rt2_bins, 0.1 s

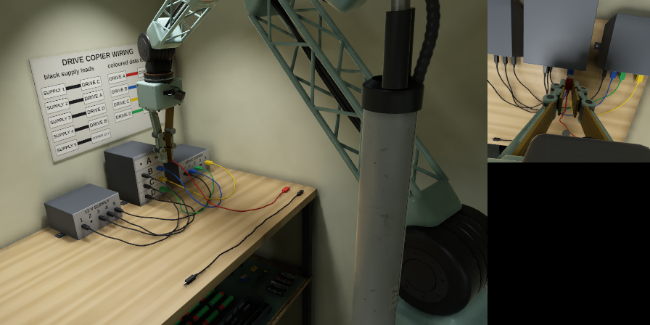R 919 140 161, 4 3 -100, 41 -91 -1, 16. Base. Camera -292 537 613, 81 -46 -37, -51 -86 -5

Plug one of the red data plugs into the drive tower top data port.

0 128 128 128 128 128 128 255 128 128 128
